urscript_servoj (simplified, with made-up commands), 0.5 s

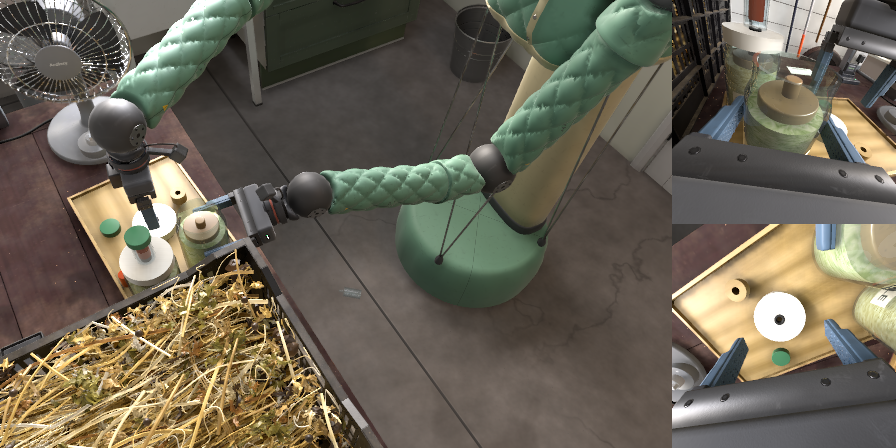R joints 77 2 -83 38 -102 84 -139, 1031 35 885, -2 0 -100, 8 100 0, 98. L joints 17 -8 0 95 4 -32 168, 952 148 883, 98 -10 -18, -11 -99 -1, 91. Torso joints 730. Base. Camera 1039 751 1771, -30 -48 -82, -89 44 6
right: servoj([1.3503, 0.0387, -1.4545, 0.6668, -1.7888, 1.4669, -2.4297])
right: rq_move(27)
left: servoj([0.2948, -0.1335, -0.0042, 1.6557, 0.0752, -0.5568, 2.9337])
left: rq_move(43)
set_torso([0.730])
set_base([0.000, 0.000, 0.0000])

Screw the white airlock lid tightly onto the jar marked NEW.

right: servoj([1.3275, 0.0437, -1.4682, 0.6603, -1.8021, 1.4260, -2.4523])
left: servoj([0.2952, -0.1331, -0.0045, 1.6559, 0.0753, -0.5587, 2.9333])
left: rq_move(74)
